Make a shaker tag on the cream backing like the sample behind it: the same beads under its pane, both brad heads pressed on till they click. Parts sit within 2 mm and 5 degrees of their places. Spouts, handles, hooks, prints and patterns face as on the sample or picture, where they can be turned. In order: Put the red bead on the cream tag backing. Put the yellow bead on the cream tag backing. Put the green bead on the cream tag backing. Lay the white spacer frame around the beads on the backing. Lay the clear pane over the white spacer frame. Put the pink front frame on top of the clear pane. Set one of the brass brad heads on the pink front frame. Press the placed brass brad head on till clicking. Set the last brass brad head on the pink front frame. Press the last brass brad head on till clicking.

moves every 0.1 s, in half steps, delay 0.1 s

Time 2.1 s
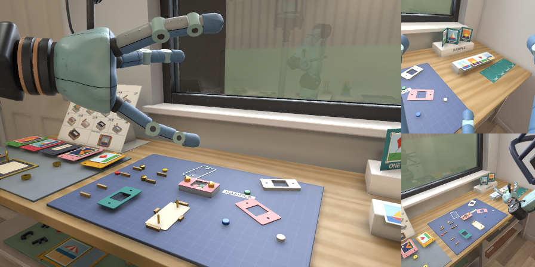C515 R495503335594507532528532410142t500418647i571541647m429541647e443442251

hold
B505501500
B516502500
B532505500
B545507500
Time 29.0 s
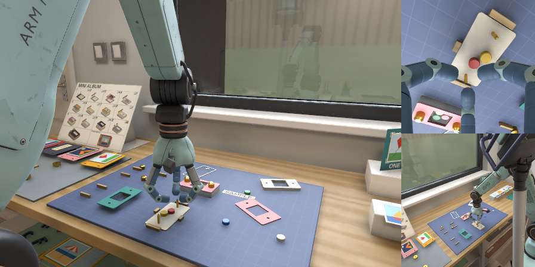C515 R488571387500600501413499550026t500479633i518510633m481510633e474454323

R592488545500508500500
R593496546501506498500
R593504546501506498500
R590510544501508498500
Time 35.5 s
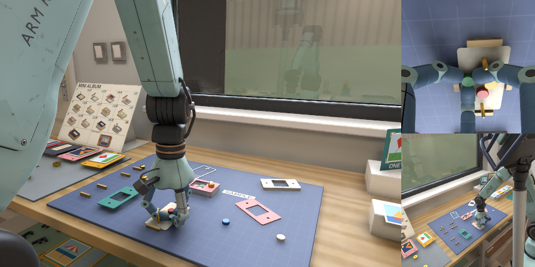C515 R483581377499600501450499587014t500485632i513507632m487507632e473453322

Rt500497500i503501500m497502500
hold
Rt500498500
R500498500i501501500
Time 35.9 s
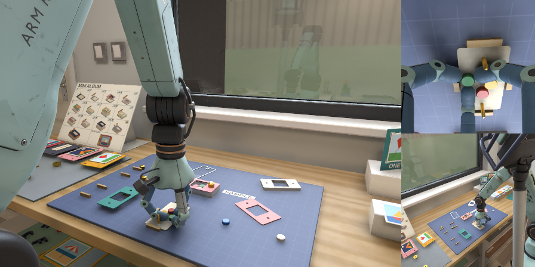C515 R483581377499600501450499587019t500482632i515508632m484509632e473453322

R500494500t500499500
R500488500
R500478500
R500470500
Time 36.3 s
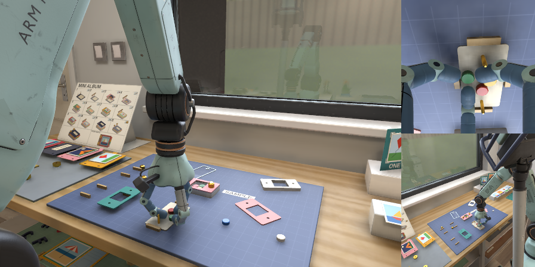C515 R483578377499600501450499587020t500482632i516509632m484509632e472452320

R500476500
R500484500
R500492500
hold
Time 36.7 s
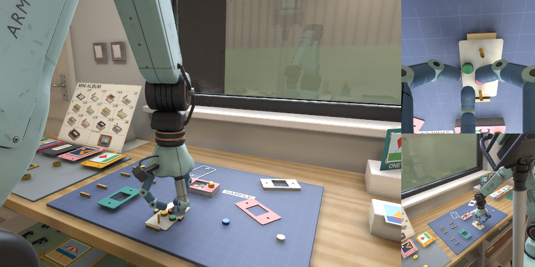C515 R483574377499600501450499587020t500481632i516509632m484509632e471451317

Ri501501500
hold
Rt500494500i506503500m495503500
R499494502500502500500t500485503i516509506m484509506
R500488504500506500500t500481511i522513514m478513514
R503486508500514500500t500480514
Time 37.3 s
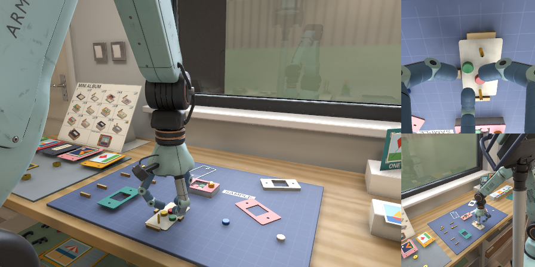C515 R483573378499600501451499587042t500471634i526514636m475514636e471451317

R504490510498520499500m489506508
R505498515499526497500t500493504i503502502m496502502
R504504517501532498500
R504508517500536500500
